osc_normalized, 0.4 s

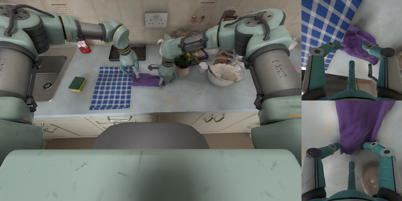R 551 -87 937, 5 0 -100, 86 -50 4, 66, tips 0 -41 146, 36 20 146, -36 21 147. L 575 100 990, 5 -14 -99, 88 -46 11, 61, tips 0 38 147, 34 -19 146, -34 -19 147. Base. Head 0 60. Camera 95 0 1485, 50 0 -87, 0 -100 0

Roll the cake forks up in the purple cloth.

[-0.003, -0.005, -0.023, 0.000, 0.000, 0.000, 0.07, 0.000, 0.000, 0.000, 0.000, 0.000, 0.000, 0.000, 0.000, 0.000, 0.000, 0.000, 0.000, 0.000, 0.000, 0.000, 0.13, 0.000, 0.000, 0.000, 0.000, 0.000, 0.000, 0.000, 0.000, 0.000, 0.000, 0.000, 0.000, 0.000, 0.000]
